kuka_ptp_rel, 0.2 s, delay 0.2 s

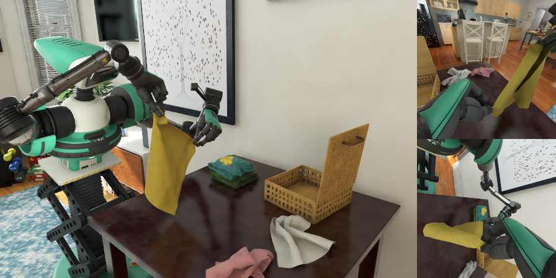R joints 125 29 -72 89 119 -80 -63, 498 25 1114, 46 14 -87, -51 85 -13, 0, tips 14 41 125, 25 50 125, 6 50 126, -10 43 56, -22 42 51. L joints 43 47 2 117 88 -87 33, 493 192 971, -19 -63 -75, -96 29 0, 0, tips 14 -41 125, 24 -49 125, 3 -45 124, -10 -43 56, -22 -42 51. Torso joints 140. Camera 1264 -603 1352, -63 71 -32, 75 66 -3

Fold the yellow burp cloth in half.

R: PTP_REL {A1 1.03, A2 0.48, A3 -1.49, A4 0.47, A5 -1.46, A6 1.00, A7 6.77}
L: PTP_REL {A1 2.81, A2 0.69, A3 -1.51, A4 -0.46, A5 -0.84, A6 -1.31, A7 0.69}
